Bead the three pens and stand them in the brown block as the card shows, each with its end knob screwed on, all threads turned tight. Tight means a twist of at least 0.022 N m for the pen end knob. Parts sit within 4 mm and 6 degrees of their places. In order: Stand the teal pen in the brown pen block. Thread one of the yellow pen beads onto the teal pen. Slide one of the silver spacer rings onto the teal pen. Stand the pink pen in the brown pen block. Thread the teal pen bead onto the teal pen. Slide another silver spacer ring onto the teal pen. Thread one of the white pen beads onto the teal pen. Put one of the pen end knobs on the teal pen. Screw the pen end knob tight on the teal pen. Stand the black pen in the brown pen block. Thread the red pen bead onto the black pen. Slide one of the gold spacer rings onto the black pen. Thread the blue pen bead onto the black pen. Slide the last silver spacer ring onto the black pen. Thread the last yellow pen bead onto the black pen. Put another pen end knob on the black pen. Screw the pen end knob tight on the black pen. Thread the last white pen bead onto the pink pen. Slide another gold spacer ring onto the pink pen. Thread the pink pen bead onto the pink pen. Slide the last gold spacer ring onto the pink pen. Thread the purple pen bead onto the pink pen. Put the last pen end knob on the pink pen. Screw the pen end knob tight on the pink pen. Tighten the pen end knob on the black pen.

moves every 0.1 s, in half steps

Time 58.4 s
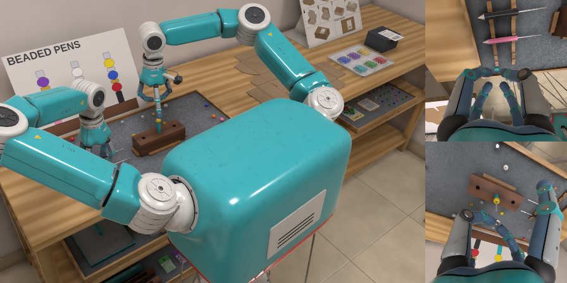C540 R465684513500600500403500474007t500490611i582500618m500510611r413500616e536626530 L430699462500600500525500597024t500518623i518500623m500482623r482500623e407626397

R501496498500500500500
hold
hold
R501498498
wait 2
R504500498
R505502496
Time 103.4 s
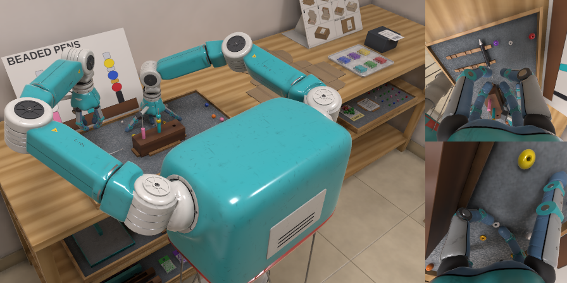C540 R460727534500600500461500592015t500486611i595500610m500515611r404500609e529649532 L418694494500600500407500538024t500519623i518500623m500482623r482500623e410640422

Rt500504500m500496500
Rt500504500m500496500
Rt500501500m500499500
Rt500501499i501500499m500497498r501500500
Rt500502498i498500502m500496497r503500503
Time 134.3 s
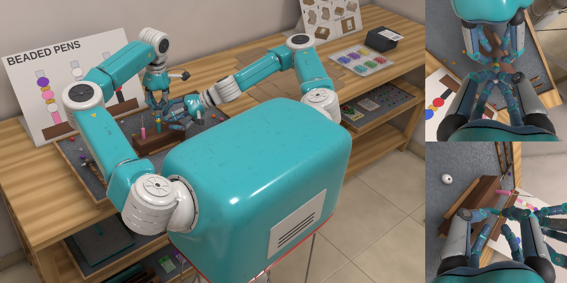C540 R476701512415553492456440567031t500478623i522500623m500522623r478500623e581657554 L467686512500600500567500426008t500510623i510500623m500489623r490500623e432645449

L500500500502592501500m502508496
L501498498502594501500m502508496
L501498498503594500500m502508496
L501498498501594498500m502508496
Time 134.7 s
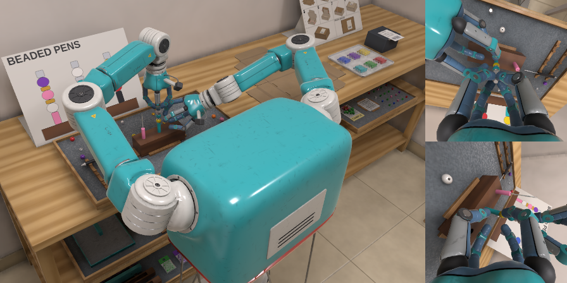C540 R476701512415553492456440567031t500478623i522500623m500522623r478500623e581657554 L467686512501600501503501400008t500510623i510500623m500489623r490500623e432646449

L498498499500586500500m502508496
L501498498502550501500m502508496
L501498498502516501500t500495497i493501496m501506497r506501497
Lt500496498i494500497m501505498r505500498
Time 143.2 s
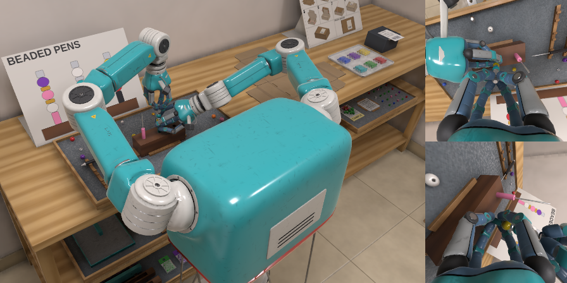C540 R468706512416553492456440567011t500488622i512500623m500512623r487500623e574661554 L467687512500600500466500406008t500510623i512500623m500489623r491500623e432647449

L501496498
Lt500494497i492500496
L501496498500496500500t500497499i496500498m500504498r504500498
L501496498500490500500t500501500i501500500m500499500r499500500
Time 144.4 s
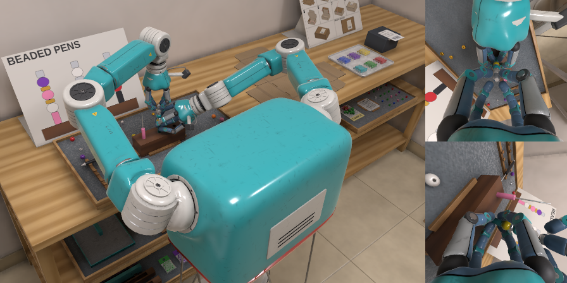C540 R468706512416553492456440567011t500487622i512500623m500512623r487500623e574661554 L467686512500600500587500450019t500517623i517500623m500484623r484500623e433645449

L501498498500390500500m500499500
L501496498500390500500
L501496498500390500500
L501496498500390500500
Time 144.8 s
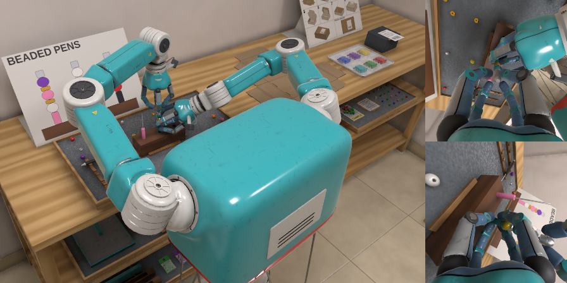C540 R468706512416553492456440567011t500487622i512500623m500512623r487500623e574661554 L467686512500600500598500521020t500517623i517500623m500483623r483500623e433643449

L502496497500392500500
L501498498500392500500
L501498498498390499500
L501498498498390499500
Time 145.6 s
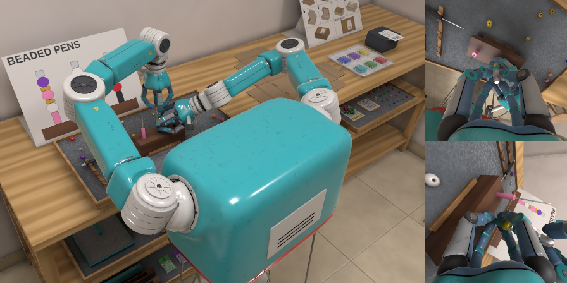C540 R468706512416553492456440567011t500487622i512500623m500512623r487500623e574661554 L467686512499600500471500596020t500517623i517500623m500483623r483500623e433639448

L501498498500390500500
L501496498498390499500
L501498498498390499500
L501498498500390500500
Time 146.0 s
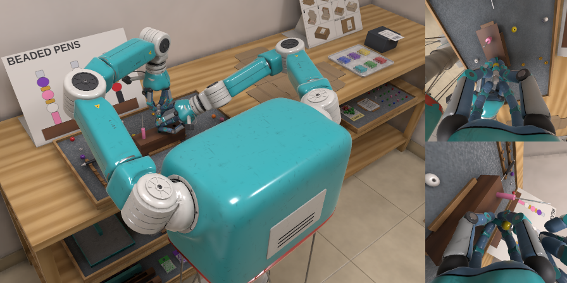C540 R468706512416553492456440567011t500487622i512500623m500512623r487500623e574661554 L467686512500600500406500533020t500517623i517500623m500483623r483500623e434637447

L501496498499392502500
L501496498497392500500
L501498498498390499500e501494498
L501498498500390500500
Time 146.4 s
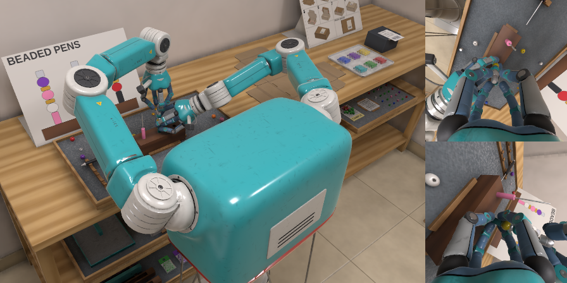C540 R468706512416553492456440567011t500487622i512500623m500512623r487500623e574661554 L467686512500600500412500453020t500517623i517500623m500483623r483500623e434634447

L501498498500418500500
L501496498500464500500
hold
hold
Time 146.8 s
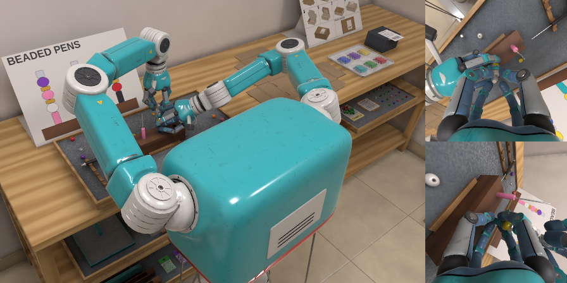C540 R468706512416553492456440567011t500487622i512500623m500512623r487500623e574661554 L467686512500600500427500431020t500517623i517500623m500483623r483500623e435633447

Lt500499500m500501500
L503498500t500495500i496500500m500505500r505500500
L504498501
Lt500495500i496500500m500505500
Lt500495500i495500500m500506500r505500500
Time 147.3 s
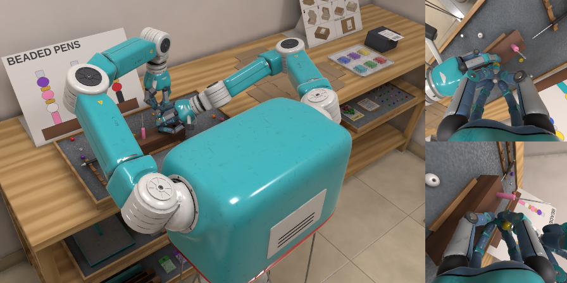C540 R468706512416553492456440567011t500487622i512500623m500512623r487500623e574661554 L467686512500600500427500431012t500512623i514500623m500487623r487500623e435633447

Lt500495500i495500500m500505500r505500500
L501496498500506500500t500500499i499500500m500501500r505500500
L501498498500542500500t500501499i500500499r506500500
L501498498502582501500t500495497i493500496m500508496r505500497
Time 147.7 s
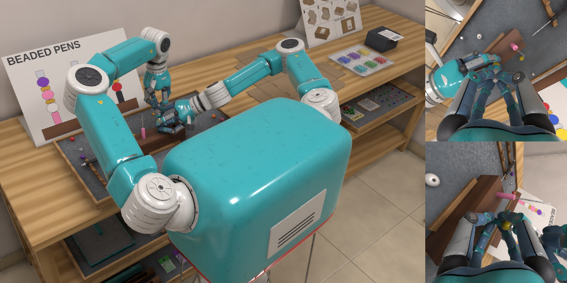C540 R468706512416553492456440567011t500487622i512500623m500512623r487500623e574661554 L467686512500600500423500436010t500511624i513500624m500488625r490500624e435633447

Rt500505497m499491495 L501498498502600501500t500491496i488500494m500513493r508500494
L502498497500602500500t500489496i485500493m500515492r511500492
L501496498501602498500t500491496
Rm499492496 L501496498503602500500
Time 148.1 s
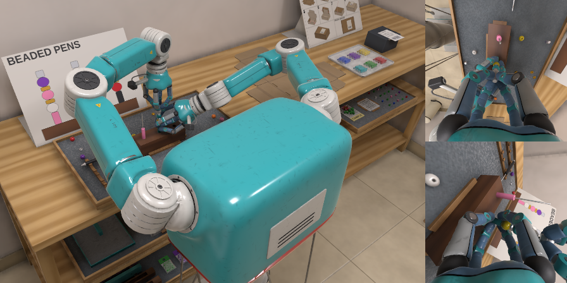C540 R468706512416553492456440567011t500487622i512500623m500512623r487500623e574661554 L467686512500600500401500514007t500509623i512500623m500489624r491500623e434636448

L501496498502602501500
Rm499491496 L501496498502602501500
Rm499491496 L501498498502602501500
Rm499491496 L500498497500602500500
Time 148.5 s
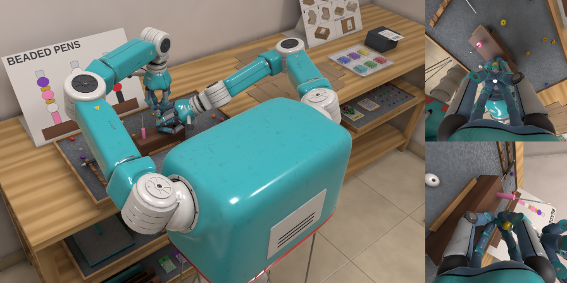C540 R468706512416553492456440567011t500487622i512500623m500512623r487500623e574661554 L467686512499600500439500579007t500509623i512500623m500489624r491500623e433639448

Ri489500494m499491495 L501496498500602500500
Rm499491495 L501496498503602500500t500491495r510500495
Rm499491495 L501496498503604500500
Rm499491496 L501496498502602501500
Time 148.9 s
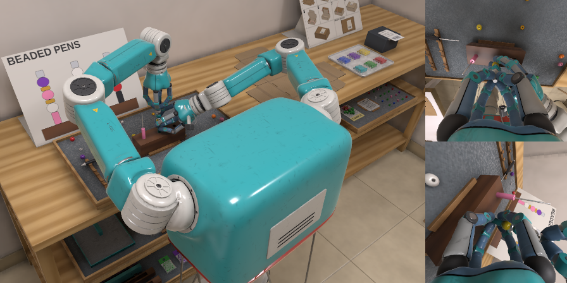C540 R468706512416553492456440567011t500487622i512500623m500512623r487500623e574661554 L467686512500600500512500599007t500509623i512500623m500489624r491500623e433641448

Rt500505498m499491495 L500496500502602501500
Rm499491495 L501496498500602500500
Rm499490495 L501498498500602500500
Rm499491495 L501498498500602500500
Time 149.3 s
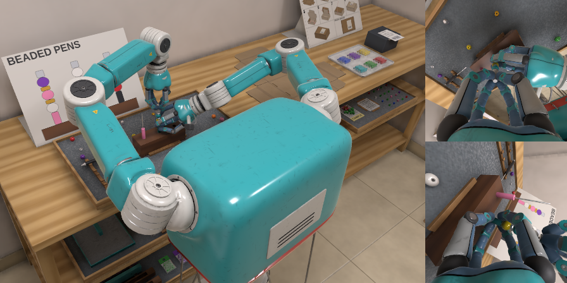C540 R468706512416553492456440567011t500488622i512500623m500512623r487500623e574661554 L467686512500600500571500570007t500509623i512500623m500489624r491500623e433643449

Rm499490495 L501496498503604500500
Rm499490495 L501496498503604500500
Rm499490495 L501496498502602501500
Rm498490495 L501496498500602500500i487499493m499514493r509499495
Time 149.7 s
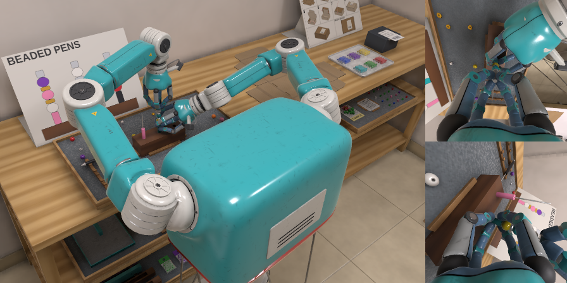C540 R468706512416553492456440567011t500488622i512500623m500512623r487500623e574661554 L467686512500600500599501490007t500509623i512500623m500489624r491500623e433644449

Rm498490495 L501496498500602500500i487499493m499514493r509499495
Rm498490495 L500496500502602501500t500490495i487499493m499514493r509499495
Ri490500495m498490495 L501496498502602501500i487499493m498514492r509499495
Rm498490495 L501496498500602500500i486499493m498514492r509499495
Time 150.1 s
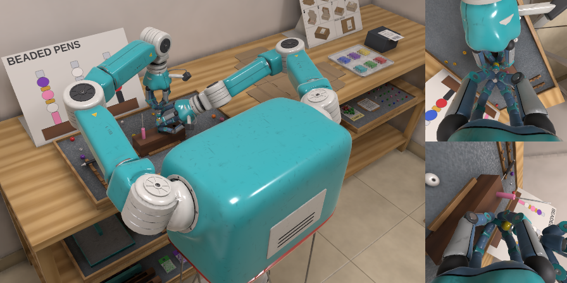C540 R468706512416553492456440567011t500488622i512500623m500512623r487500623e574661554 L467686512499600500564500423007t500509623i512500623m500489624r491500623e433645449

Rm498490495 L501496498500602500500i486499493m498514492r509499495
Rm498490495 L501496498503602500500i487499493m498514492r509499495
Rm498490495 L501496498503604500500i486499492m498514492r509499495
Rm498491495 L501496498500596500500i486499492m498514492r509499495
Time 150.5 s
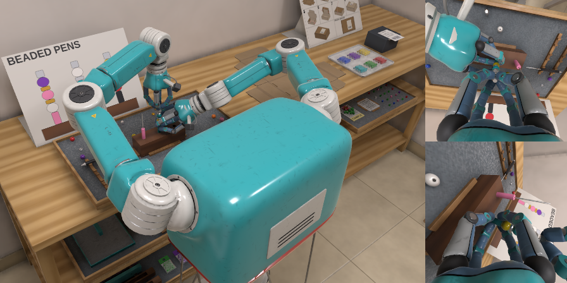C540 R468706512416553492456440567011t500488622i512500623m500512623r487500623e574661554 L467686512500600500492500400007t500509623i512500624m500489624r491500623e433646449

Rm498491495 L501496498500558500500i486499492m498514492r509499495
Rm498491495 L501496498500520500500t499490494i487499493m498514492r509499495
Rm498491496 Li487499493m498514492r509499495
Rm498491496 Li487499493m498514492r509499495
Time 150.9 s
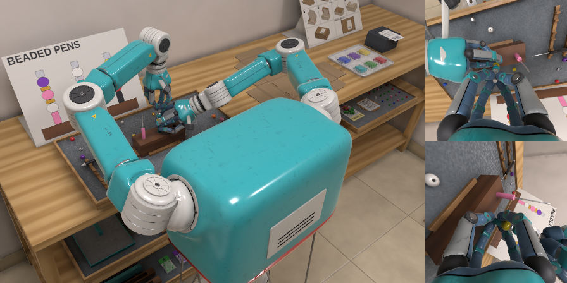C540 R468706512416553492456440567011t500488622i512500623m500512623r487500623e574661554 L467686512500600500466500406007t500509623i512500623m500489624r491500623e433647450

Rm498491496 Lt500492496i490499495m498511495r507499497
Rm498491495 L501496498500494500500t500497499i496500498m499504498r502500499
Rm498491495 L503496500500484500500t500501500i501500500m500499500r499500500
Rm498491495 L503498500500452500500t500502500i502500500m500498500r498500500
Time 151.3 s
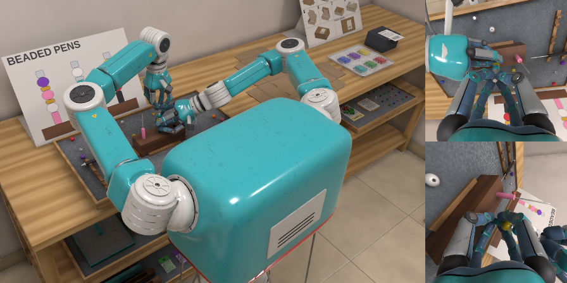C540 R468706512416553492456440567011t500487622i512500623m500512623r487500623e574661554 L467686512500600500476500403009t500510624i513500624m500488624r490500623e433647450

Rm498491496 L501498498500420500500t500503500i503500500m500497500r497500500
Rm498491496 L501498498500402500500t500504500i504500500m500496500r496500500
Rm498491496 L501498498500394500500t500506499i505500499m500495499r494500499
Rm498491495 L501496498499390502500i502500499r495500500
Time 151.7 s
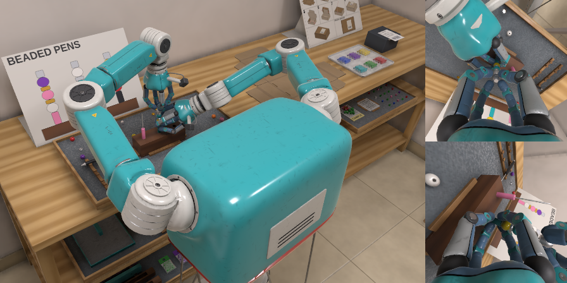C540 R468706512416553492456440567011t500487622i512500623m500512623r487500623e574661554 L467686512500600500549500413018t500516623i517500623m500484624r486500623e433646449

Rm498491495 L501496498498390499500m500498499
Rm498491495 L501498498498390499500t500501500
Rm498491496 L501498498500390500500
Rm498491496 L501498498500390500500
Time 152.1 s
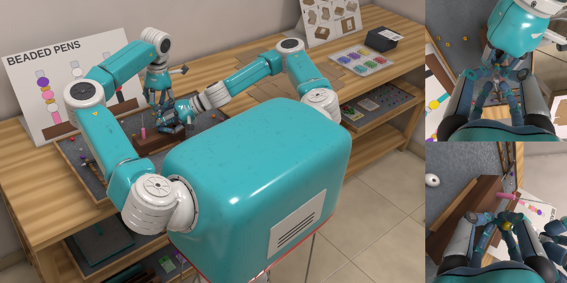C540 R468706512416553492456440567011t500487622i512500623m500512623r487500623e574661554 L467686512500600500597501477021t500517623i517500623m500483623r483500623e433644449

Rm498491496 L501498498498390499500
Rm498491495 L501498498498390499500
Rm498491495 L501498498500392500500
Rm498491495 L501496498500392500500
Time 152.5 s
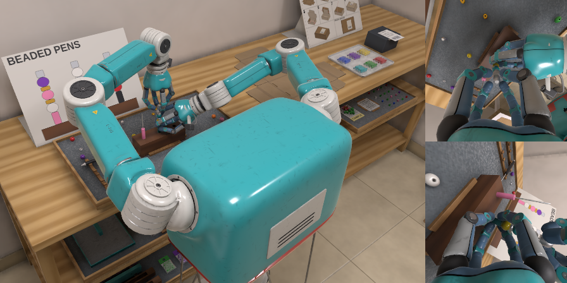C540 R468706512416553492456440567011t500487622i512500623m500512623r487500623e574661554 L467687512500600501583500556021t500517623i517500623m500483623r483500623e433643449

Rm498491495 L501496498498390499500
Rm498491496 L501498498497390500500
Rm498491496 L501498498499390502500
Rm498491496 L501496498500390500500
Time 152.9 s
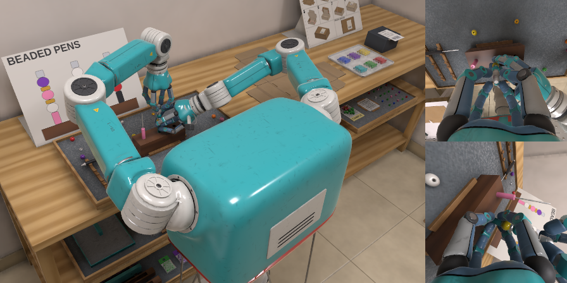C540 R468706512416553492456440567011t500487622i512500623m500512623r487500623e574661554 L467687512499600500524500597021t500517623i517500623m500483623r483500623e433641449

Rm498491495 L501496498500390500500
Rm498491495 L501498498498390499500
Rm498491495 L501498498498390499500
Ri491500495m498491495 L501498498500390500500
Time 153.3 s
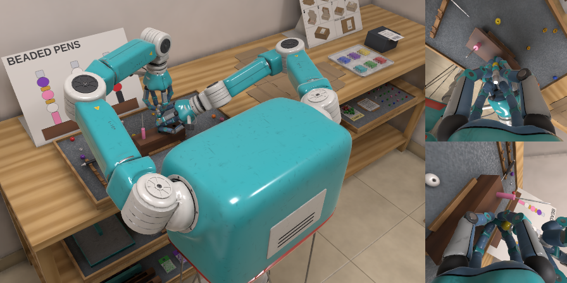C540 R468706512416553492456440567011t500487622i512500623m500512623r487500623e574661554 L467687512500600500436500577021t500517623i517500623m500483623r483500623e434639448

Rm498491495 L501496498500390500500
Rm498491495 L501496498498390499500e502498501
Rm498491495 L501498498498392499500
Rm498491495 L501498498497392500500
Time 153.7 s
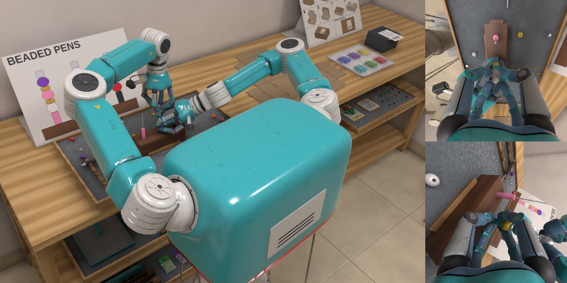C540 R468706512416553492456440567011t500487622i512500623m500512623r487500623e574661554 L467687512500600500400500505021t500517623i517500623m500483623r483500623e434637448

Rm498491495 L501496498499390502500
Rm498491495 L501496498500390500500
Rm498491495 L500498497500398500500
Rm498491495 L501498498498436499500
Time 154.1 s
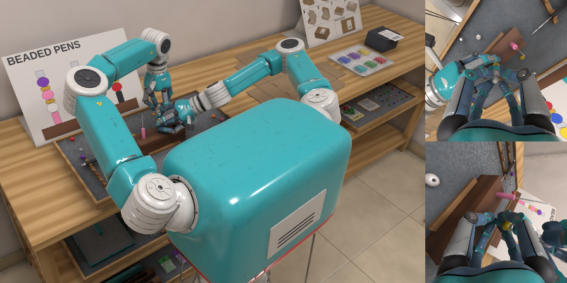C540 R468706512416553492456440567011t500487622i512500623m500512622r487500623e574661554 L467687512500600500421500439021t500517623i517500623m500483623r483500623e435634447

Rm498491495 L503496500500478500500
Rm498491496
Rm498491496 L500498497500500500500
Rm498491496 Lt500496500i496500500m500504500r504500500
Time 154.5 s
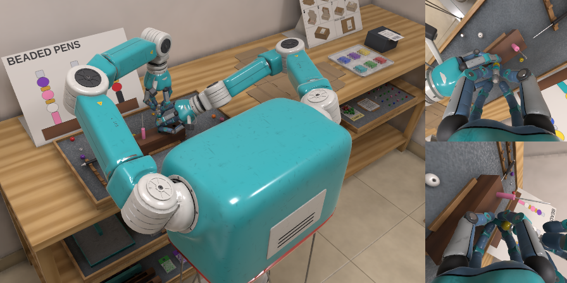C540 R468706512416553492456440567011t500487622i512500623m500512623r487500623e574661554 L467687512500600500427500431021t500517623i517500623m500483623r483500623e435634447

Rm498491495 Lm500505500r505500500
Rm498491495 Lt500495500i496500500r505500500
Rm498491495 Lt500495500i495500500m500505500r505500500
Rm498491495 Lt500496500i495500500m500505500r505500500
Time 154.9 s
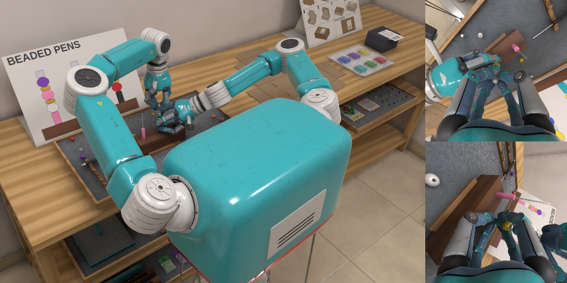C540 R468706512416553492456440567011t500487622i512500623m500512623r487500623e574661554 L467687512500600500427500432012t500512623i514500623m500487623r488500623e435634447

Rm498491495 Lt500495500i495500500m500505500r506500500
Rm498491495 Lt500501500i500500499m500500499r504500500
Rm498491495 Lt500497498i494500497m500506497r506500497
Rm498491495 Lt500493496i488500493m500512493r511500493
Rm498491496 Lt500494497i490500495m500510495r508500494
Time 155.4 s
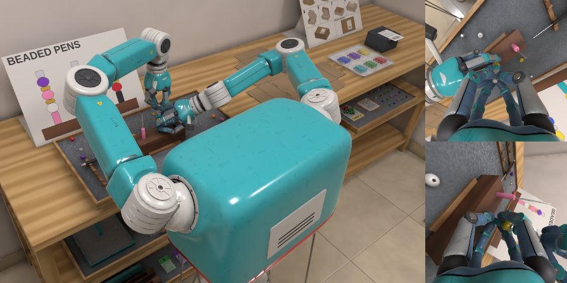C540 R468706512416553492456440567011t500487622i512500623m500512622r487500623e574661554 L467687512500600500427500432008t500510623i512500623m500489623r491500623e435634447

Rm498491496 L501496498500508500500
Rm498491496 L501496498500544500500m500508496
Ri491499495m497491495 L503496500500582500500
Ri491499495m497491495 L503496500500598500500
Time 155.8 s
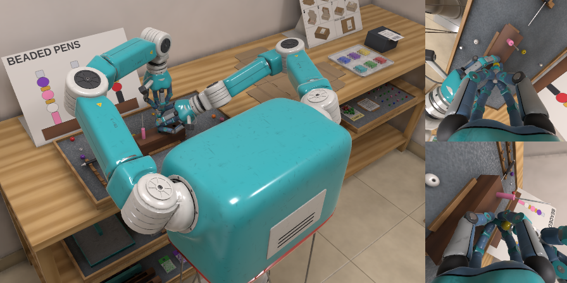C540 R468706512416553492456440567011t500487622i512500623m500512623r487500623e574661554 L467686512500600500406500467008t500510623i512500623m500489623r491500623e435635448

Ri491499495m497491495 L501498498503602500500
Rm497492496 L500498497503602500500t500494497i489500494m501510495r509500495
Rm497492495r510499495 L500496497502602501500t500493496i488500494m501511494r510500494
Rm497491496r510499496 L503496500500602500500i487500494m501512494r511500494
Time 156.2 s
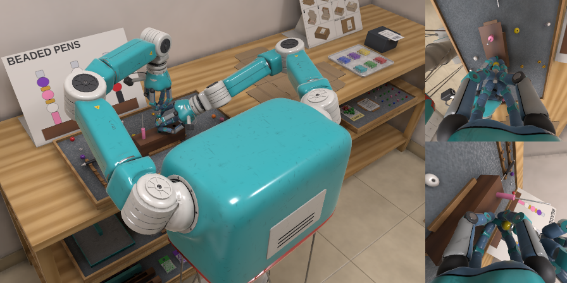C540 R468706512416553492456440567011t500487622i513500623m500512622r488500623e574661554 L467687512500600500409500542007t500510623i512500623m500489623r491500623e434638448

Rm498491496r510499496 L501496498501602498500m501512494
Rm498491496r510499496 L501496498503602500500
Ri491499495m498491495r510499495 L501496498503602500500
Ri491499495m498491495r510499495 L501496498502604501500
